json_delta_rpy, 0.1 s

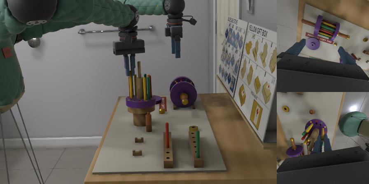R 655 -202 220, 0 0 -100, -98 -21 0, 8. L 864 57 242, 0 0 -100, 0 -100 0, 110. Camera 646 -1591 509, 2 97 -26, 100 -4 -5

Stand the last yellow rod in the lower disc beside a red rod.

{"right": {"position": {"x": 0.2, "y": -1.0, "z": -2.1}, "grip": 0.00}, "left": {"position": {"x": 0.0, "y": -0.1, "z": 0.0}}}
